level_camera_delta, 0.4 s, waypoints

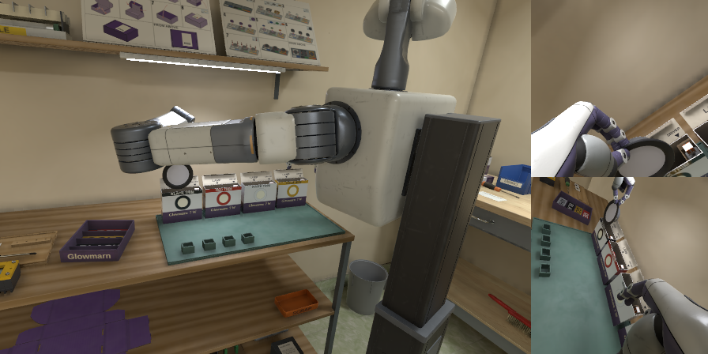R 167 315 1124, -3 100 -2, -97 -3 26, 90, tips 15 -6 124, 24 100 126, 6 99 126, -10 40 66, -22 39 60. L -300 306 1075, -10 97 22, 41 24 -88, 0, tips 15 -40 123, 21 -53 125, 7 -53 125, -10 -43 56, -22 -42 51. Camera 564, 2 31 95, 100 -7 0

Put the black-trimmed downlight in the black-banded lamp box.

R508498501503501497500i500500500m500500500r500500499l500500500 L499500505501500501500t504464479i498519491m498519488r500501500l500500500
